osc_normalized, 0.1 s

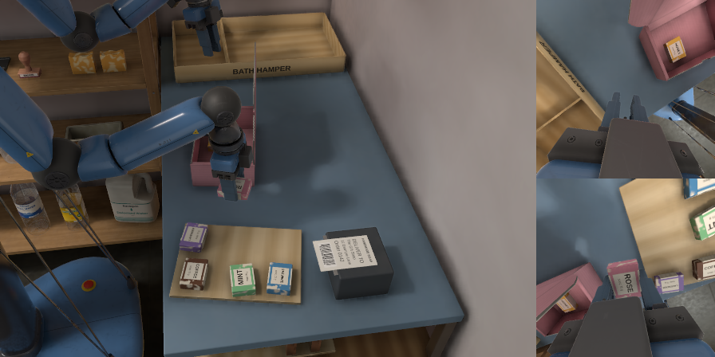R 536 -206 102, 9 4 -99, -46 -88 -8, 46. L 573 251 174, 15 -21 -97, -79 -61 1, 22. Base. Camera 388 -1003 902, 19 69 -69, 97 -25 2

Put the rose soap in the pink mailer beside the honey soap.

[-0.018, 0.149, 0.011, -0.017, 0.010, 0.055, 0.15, 0.000, 0.000, 0.000, 0.000, 0.000, 0.000, 0.54, 0.000, 0.000, 0.000]
